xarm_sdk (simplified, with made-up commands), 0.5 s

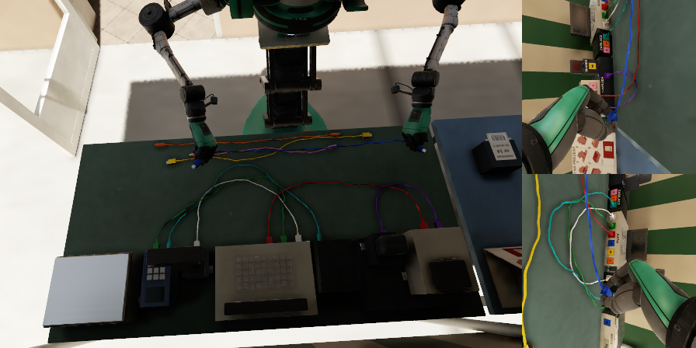R 543 -383 150, 45 -46 -76, 71 70 -1, 6, tips 15 33 125, 15 62 127, 7 45 64, -10 42 57, -22 42 52. L 550 368 149, 46 45 -76, -70 71 -1, 6, tips 15 -32 124, 15 -62 126, 7 -45 64, -10 -42 58, -21 -41 52. Base. Camera 996 -188 1099, -37 1 -93, 7 100 -2
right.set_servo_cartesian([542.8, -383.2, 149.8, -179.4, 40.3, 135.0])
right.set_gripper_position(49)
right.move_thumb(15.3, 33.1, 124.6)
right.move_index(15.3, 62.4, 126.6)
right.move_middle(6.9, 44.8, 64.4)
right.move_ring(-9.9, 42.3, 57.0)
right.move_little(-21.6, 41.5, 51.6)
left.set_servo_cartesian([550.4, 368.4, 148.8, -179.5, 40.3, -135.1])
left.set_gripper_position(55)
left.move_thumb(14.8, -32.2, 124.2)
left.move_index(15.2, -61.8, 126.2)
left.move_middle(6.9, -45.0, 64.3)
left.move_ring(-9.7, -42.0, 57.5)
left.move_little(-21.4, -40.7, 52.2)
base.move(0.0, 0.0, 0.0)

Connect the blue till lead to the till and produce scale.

right.set_servo_cartesian([543.6, -384.0, 149.4, -179.3, 40.2, 135.5])
right.set_gripper_position(0)
right.move_thumb(15.3, 42.4, 121.9)
right.move_index(16.6, 51.7, 123.5)
right.move_middle(6.8, 44.8, 64.1)
right.move_ring(-10.2, 42.9, 56.6)
right.move_little(-21.1, 40.9, 51.4)
left.set_servo_cartesian([551.4, 368.0, 148.2, -179.7, 40.3, -135.3])
left.set_gripper_position(0)
left.move_thumb(14.9, -39.7, 122.2)
left.move_index(16.8, -53.4, 123.2)
left.move_middle(6.9, -45.1, 64.0)
left.move_ring(-9.9, -42.8, 56.8)
left.move_little(-21.1, -40.7, 52.3)
base.move(44.5, -128.5, 0.0)
